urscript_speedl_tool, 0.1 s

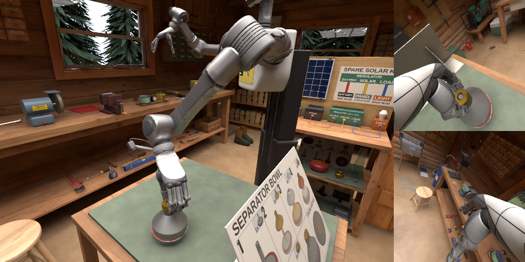R -210 -44 1363, -1 100 0, -99 -1 -12, 104, tips 9 -10 133, 25 112 135, 7 113 135, -11 113 131. L -73 403 493, -1 100 0, -55 0 83, 41, tips 14 -21 134, 25 -77 135, 7 -78 135, -12 -78 131. Base. Camera 525, 1 33 94, 100 -2 0

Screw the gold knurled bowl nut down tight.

speedl(in_tool([0.000, 0.000, 0.000, 0.00, 0.00, 0.00]), a=5) # right
rq_move(0) # right
set_thumb([0.000, 0.000, 0.000]) # right
set_index([0.000, 0.000, 0.000]) # right
set_middle([0.000, 0.000, 0.000]) # right
set_ring([0.000, 0.000, 0.000]) # right
speedl(in_tool([-0.003, -0.004, 0.004, 0.00, 0.01, -0.12]), a=5) # left
rq_move(170) # left
set_thumb([0.000, -0.073, -0.009]) # left
set_index([0.000, -0.016, -0.010]) # left
set_middle([0.000, -0.026, -0.010]) # left
set_ring([0.000, 0.012, 0.000]) # left
set_base([0.000, 0.000, 0.00])
